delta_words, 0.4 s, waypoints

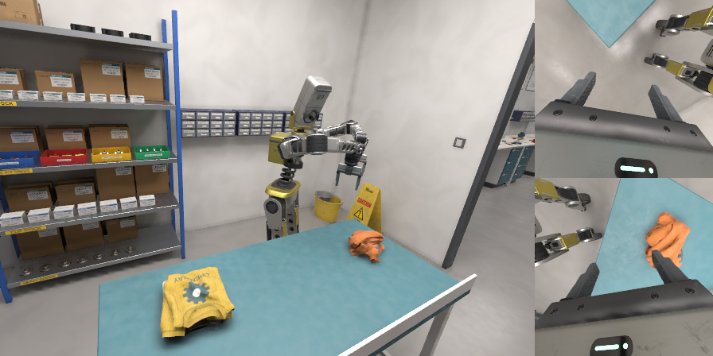R 454 470 1270, 4 100 8, 91 0 -42, 90. L 564 470 1508, -4 100 -8, -91 0 42, 90. Base. Camera 1555, 3 34 94, 100 -8 0

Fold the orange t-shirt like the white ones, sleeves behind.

R right 0 tipaway 0 L right 0 tipaway 0 B500500381
